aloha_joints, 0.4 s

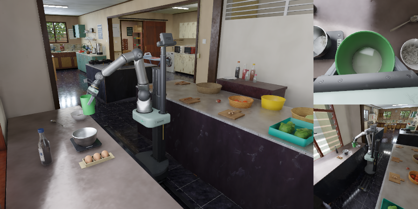R joints -40 9 -45 116 18 24 -16, 569 -8 222, 56 -1 -83, -1 -100 0, 95. Torso joints 435. Base. Camera 1020 1553 712, -56 -77 -32, -81 59 0
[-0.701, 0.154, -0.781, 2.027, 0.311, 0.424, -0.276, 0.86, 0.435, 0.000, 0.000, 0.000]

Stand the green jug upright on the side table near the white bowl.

[-0.629, 0.212, -0.726, 1.990, 0.408, 0.412, -0.357, 0.80, 0.435, 0.000, 0.000, 0.000]
